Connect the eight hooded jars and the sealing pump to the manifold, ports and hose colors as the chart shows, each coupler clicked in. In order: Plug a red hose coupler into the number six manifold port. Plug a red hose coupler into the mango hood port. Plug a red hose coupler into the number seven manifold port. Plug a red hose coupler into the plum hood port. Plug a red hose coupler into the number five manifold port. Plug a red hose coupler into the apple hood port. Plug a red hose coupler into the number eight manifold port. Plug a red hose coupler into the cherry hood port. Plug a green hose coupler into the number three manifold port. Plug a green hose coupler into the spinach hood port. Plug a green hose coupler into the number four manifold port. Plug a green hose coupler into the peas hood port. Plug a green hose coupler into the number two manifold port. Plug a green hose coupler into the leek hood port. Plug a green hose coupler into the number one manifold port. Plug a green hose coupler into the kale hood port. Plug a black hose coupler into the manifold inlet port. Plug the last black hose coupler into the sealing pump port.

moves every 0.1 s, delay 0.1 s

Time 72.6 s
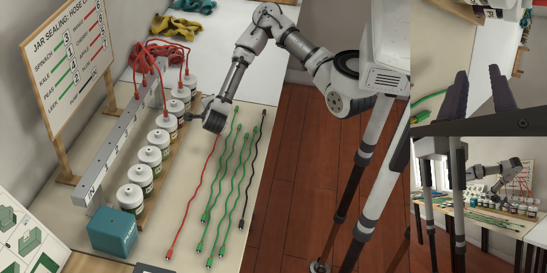C544 R510753553503546589461419544026e552670557

R509510490491494474500
R508510490489493474500
R507509491488491475500
R507509491488489477500
R507509492488488478500e500497499
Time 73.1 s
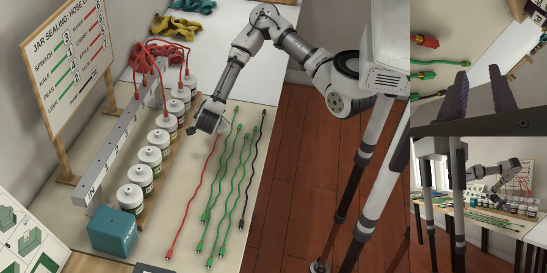C544 R515758548517558580423457548026e551670557

R506511493489488479500e498498498
R504517495493488480500
R503522497497490481500
R501520499501492486500
R501516500503495492500
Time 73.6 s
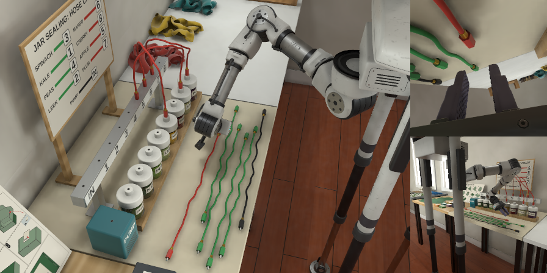C544 R517767545524560576406496533026e546674554

R500508500502498496500
R500502500
R500500500
hold
R500501500
R500506500
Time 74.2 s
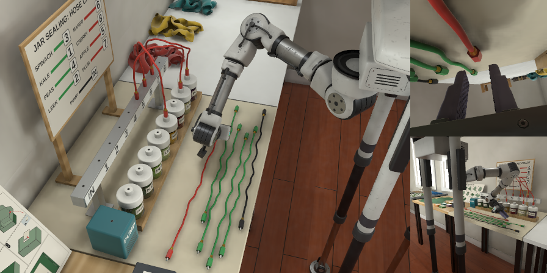C544 R517770545525557578405500530026e544676553

R500511500
R500512500
R500511500
R500507500
hold
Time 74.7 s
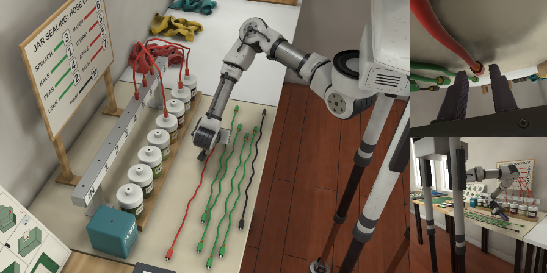C544 R517775545525557578405500530026e543680552

hold
R500500500500499500474
hold
hold
hold
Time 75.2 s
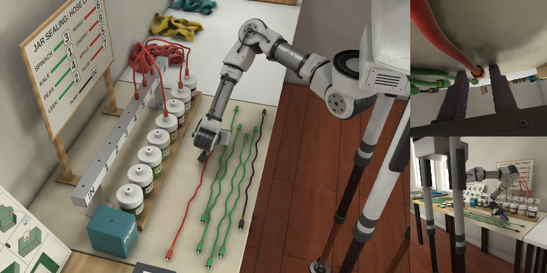C544 R517776545524557578404500529021e543680552

hold
hold
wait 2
R500493500499501501500
R500485500498501502500e506484503
R499476505495503505500
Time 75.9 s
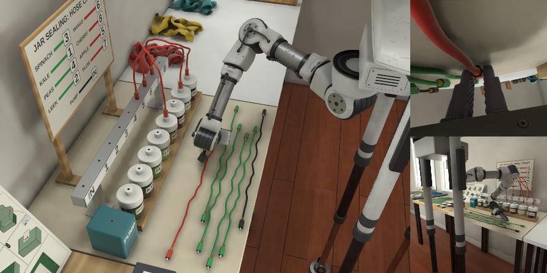C544 R517774545524558578405499530013e544677553

R498469513491505508500
R497468526487507511500
R495471538484509514500
R493473545481510517500e574485529
R492473549480511518500e578498526
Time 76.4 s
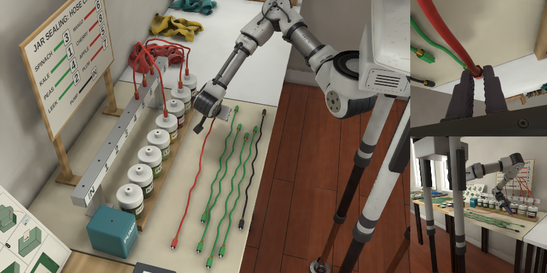C544 R515758558519578559411489543013e572663566

R492473550479511519500e570502517
R491473550479511519500
R491472549480511519500
R491471549480511519500
R490470550480511519500
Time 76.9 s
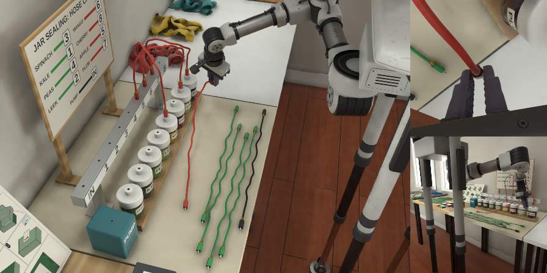C544 R511743585496597522428482567013e603668572

R490470549480511518500e515521503
R488471547480511518500e503521503
R486472544481511518500e494521503
R477477529483509516500e484517502
R466483512486507513500e474512501
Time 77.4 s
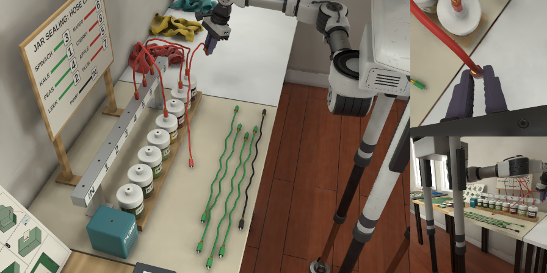C544 R504727610464593490449490586013e603679573

R453491493490506509500
R445497479493505507500
R443500473495503505500
R447502475496503504500e463503495
R453505478497502503500e467501493
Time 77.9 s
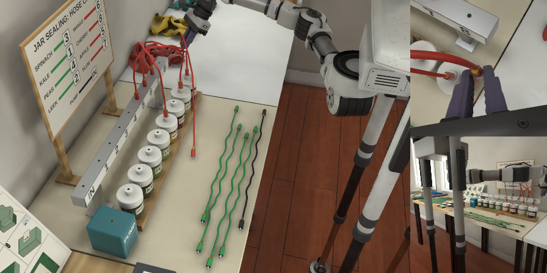C544 R477724603450584479458498591013e583683572

R461506481
R472505486
R482503492
R492501497
R498500499
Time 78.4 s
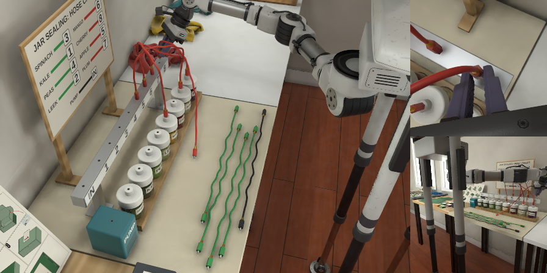C544 R461726595448583478459498591013e572684569

hold
hold
hold
hold
hold
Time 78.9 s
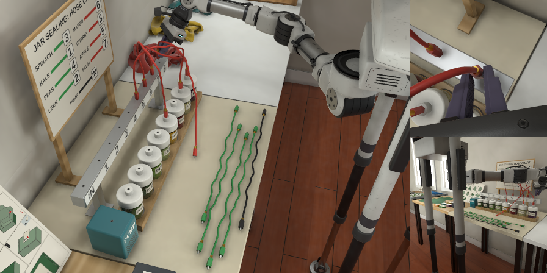C544 R460726595448583478459498591013e572684569

hold
hold
hold
hold
hold
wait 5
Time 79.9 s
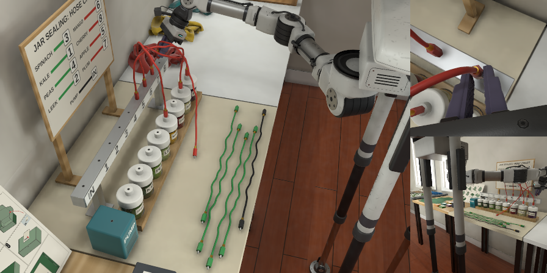C544 R461726595448583478459498591013e572684569

hold
R500503500499500501500
R501506500498500501500
R501509500498500501500
R500511500
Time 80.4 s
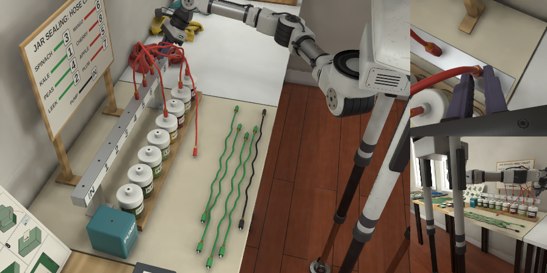C544 R461729595447582477459500591013e573686569

R500513500
R500513500
R500514500
R499514500499499499500
R499514500
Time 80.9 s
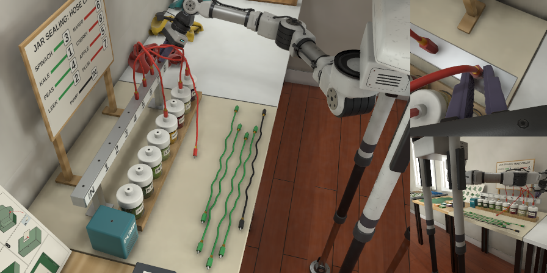C544 R461732595446580476459500591013e573689569

R499509500
R500504500
R500499500
R500498500
hold
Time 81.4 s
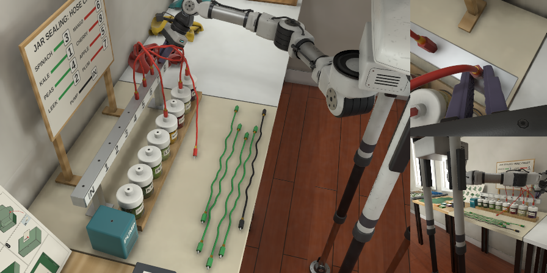C544 R461732595447581475458500591013e572689569

hold
R500498500500500500513
hold
hold
hold
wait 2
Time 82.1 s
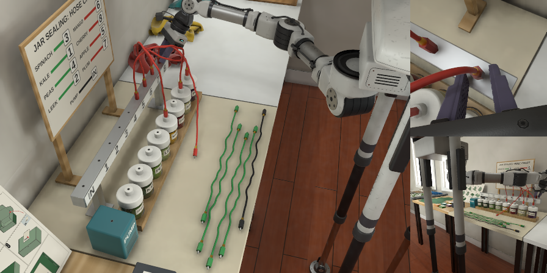C544 R461731595447581475458500591026e572689569

hold
hold
R500500499
Re502497500
hold
hold
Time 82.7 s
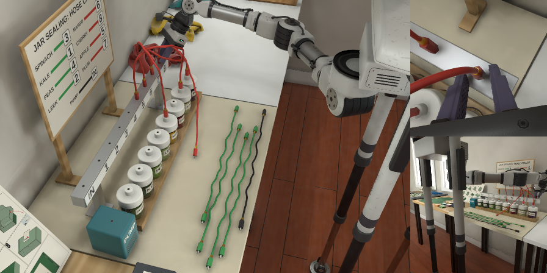C544 R461732595447581476458500591026e573688569

hold
R506499504
R515498508
R529496514
R541496519e537499508
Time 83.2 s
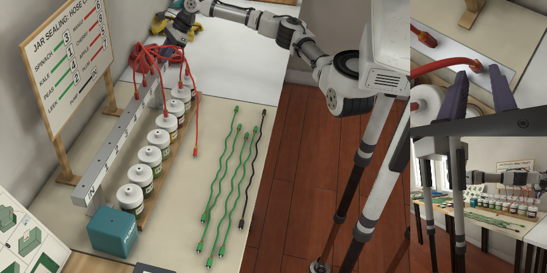C544 R465731598447581475458500591026e578688571

R551497524e543497508
R556497526500500500500
R558497526
R557499525
R549502515498503498500e538500499
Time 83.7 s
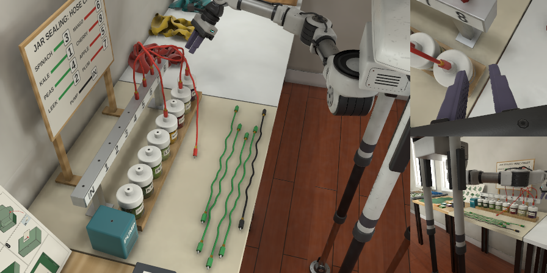C544 R494729611447581476459500591026e602689574

R538505500496508497500
R522509477493514495500
R508514457490520494500e534498495
R499518446489523493500e527495495
R496519441488524493500e520490496
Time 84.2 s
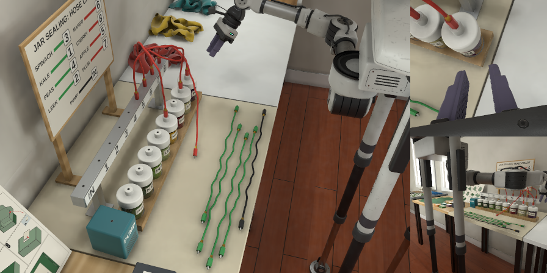C544 R508734600447582480483513598026e621688571

R494519439487525493500e513488497
R495519439486525493500e507485498
R495518439487525493500
R495519439487525492500
R495519438487525492500e483480502
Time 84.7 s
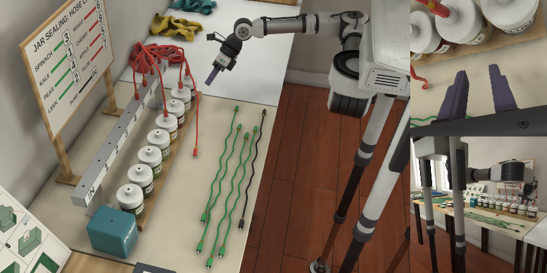C544 R505744567450585485532535588026e623680571

R495519439487526493500
R495519439487526493500
R495519439487525493500
R494520441487525493500
R493521447487525493500
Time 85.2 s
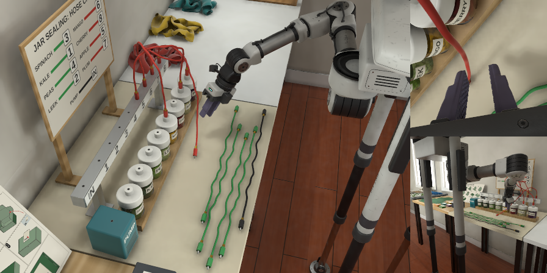C544 R502755533455588487572544553026e607677573

R491525460488523494500
R490528473490520495500
R491524486493514496500e479521499
R493517494495509497500
R496508498
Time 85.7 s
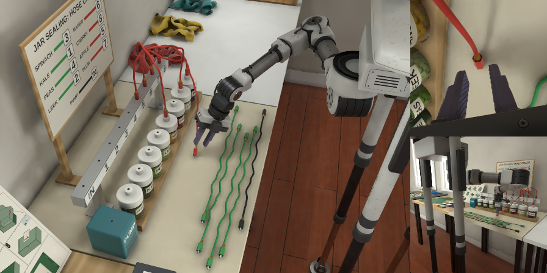C544 R497768517459590486589543517026e593690573

hold
hold
R500500501
hold
R499503500
R497506500
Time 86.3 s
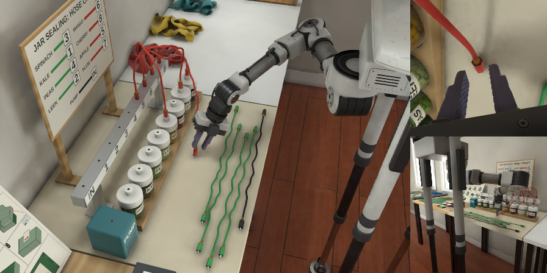C544 R497769517460590486589542514026e593691573

R495510499499500500500
R495512499
R496510499
R497507499
hold
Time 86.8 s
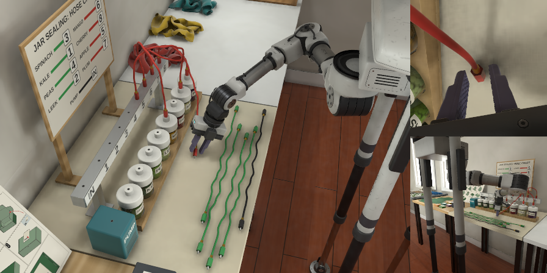C544 R494775516460590485590542514026e591696573

hold
R500500500500500500474
hold
hold
hold
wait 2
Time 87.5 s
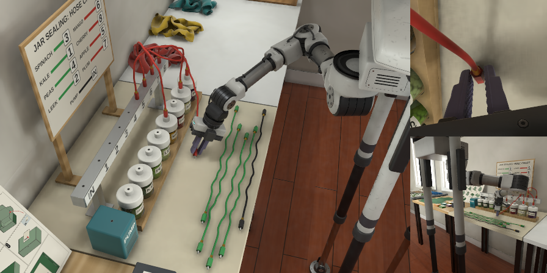C544 R494775516460590485590542514014e591696573

hold
hold
R500493502501499500500
R500485504502498501500
R500476508505497501500e502477502
R499469513509495502500e501468502
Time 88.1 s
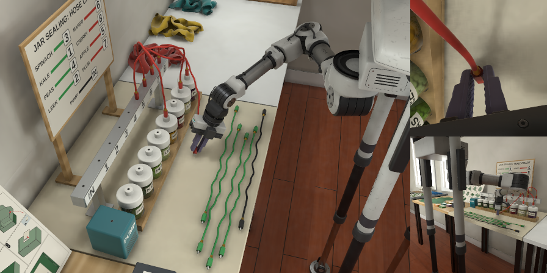C544 R495771518459590486589543517013e591691573

R497466517514491503500e500465500
R495468521518487504500e499464498
R493469523522485505500e499464497
R491470524524485506500e498465495
R491471524524485506500e500467494
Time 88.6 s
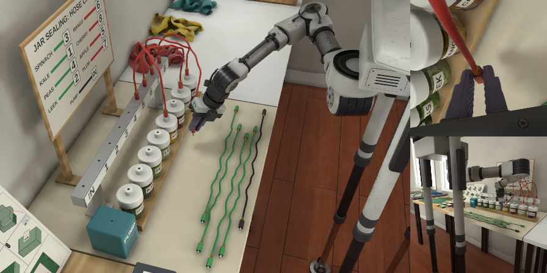C544 R492753529453588506579538548013e591671572

R491471524524484505500
R491470525524484505500
R490470524524484506500e510490498
R487475523522486505500e509498501
R484483522519488504500e501498499
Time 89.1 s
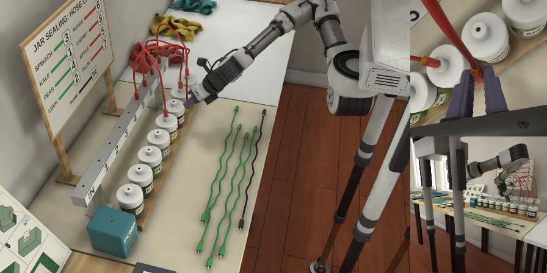C544 R487737542440575527556515582013e595661570

R479494519514491504500e493500499
R476504515509494503500
R480507510505496502500
R486506507503498501500
R493503504
